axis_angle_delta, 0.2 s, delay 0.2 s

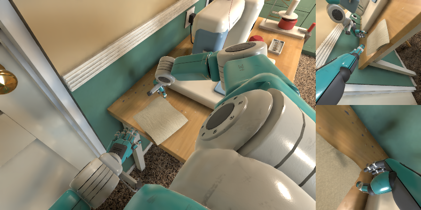R 302 -409 796, -26 -8 -96, 89 -41 -21, 27, tips 10 13 82, 14 46 83, 2 55 82, -8 58 80, -18 53 72. L 243 -149 823, 14 -10 -99, -34 93 -14, 20, tips 37 -68 49, 17 -95 64, 3 -101 67, -12 -95 65, -26 -81 56. Head -55 52. Camera 81 -65 1253, 35 -50 -79, -82 -57 0

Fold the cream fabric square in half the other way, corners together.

right position: 0.0 0.0 -2.1; rotation: -0.20 -0.50 0.84 1.3; gripper: 2.7; thumb: 0.0 0.0 0.0; index: 0.0 0.0 0.0; ring: 0.0 0.0 0.0; little: 0.0 0.0 0.0
left position: 0.0 0.0 0.0; gripper: 1.9; thumb: -0.1 0.0 0.1; index: 0.0 0.0 0.1; middle: 0.0 0.0 0.0; ring: 0.0 0.0 0.0; little: 0.0 0.0 0.0
head: -0.1 -0.1
